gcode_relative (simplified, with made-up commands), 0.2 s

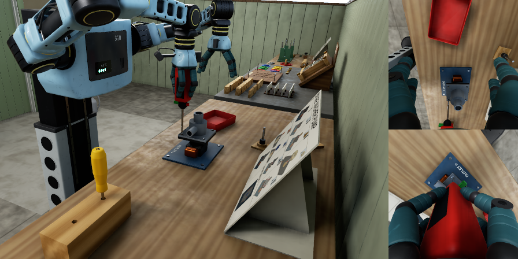R 375 31 1078, -1 2 -100, -71 71 2, 17, tips 19 -16 129, 19 17 130, -19 18 130, -19 -18 130. L 392 290 1101, 0 0 -100, 100 0 0, 112, tips 19 66 131, 19 -66 131, -19 -66 131, -19 66 131. Base. Camera 758 -763 1326, -36 85 -39, 91 41 5

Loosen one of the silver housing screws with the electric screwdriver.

T1 G91 G1 X0.3 Y-0.2 Z-5.7 A0.0 B0.0 C0.0 S2.5
